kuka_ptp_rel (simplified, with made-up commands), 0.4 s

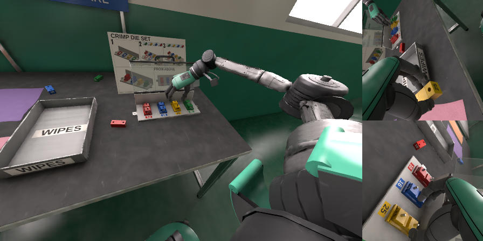R joints 115 75 -105 85 127 -62 -80, 566 -377 78, 23 -3 -97, 27 96 3, 50, tips 15 14 125, 24 79 125, 7 79 125, -10 40 66, -22 39 60. L joints 60 81 -33 108 119 -80 -76, 468 301 134, 26 -2 -97, 9 100 0, 18, tips 17 -29 124, 25 -62 125, 8 -62 125, -11 -43 56, -22 -42 51. Torso joints 162. Base. Head -37 33. Camera 172 -54 407, 52 -51 -68, -59 -79 14

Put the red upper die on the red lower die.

R: PTP_REL {A1 2.72, A2 4.16, A3 -0.70, A4 14.27, A5 -14.62, A6 8.43, A7 25.24}
R: GRIP(50.1)
L: GRIP(2.4)
